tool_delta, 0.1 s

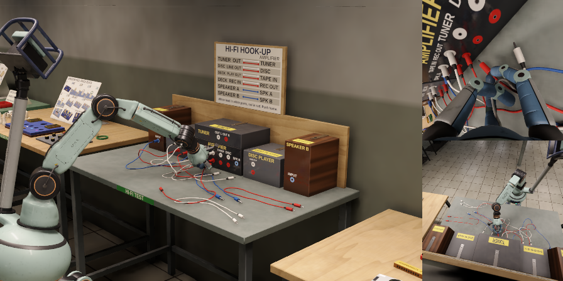R -20 713 2378, 36 70 61, -35 71 -61, 14, tips 0 28 100, 9 0 143, -8 0 143. Base. Camera 745, 0 24 97, 100 0 0

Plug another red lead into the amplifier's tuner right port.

R500500500500500500486t500500501i487500494m514500493
